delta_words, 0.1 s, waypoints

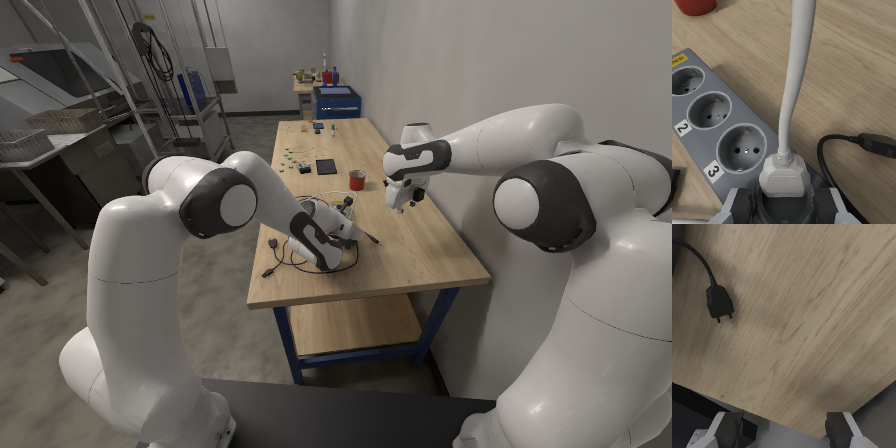R 256 504 725, 5 100 -7, 78 0 63, 58. L 36 606 732, 45 69 57, 79 0 -62, 41. Camera 666, 0 63 78, 100 0 0

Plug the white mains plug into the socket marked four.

R right 0 tipaway 0 L right 10 up 9 away 14 tipnear 13 ccw 1 tipleft 10 open 3
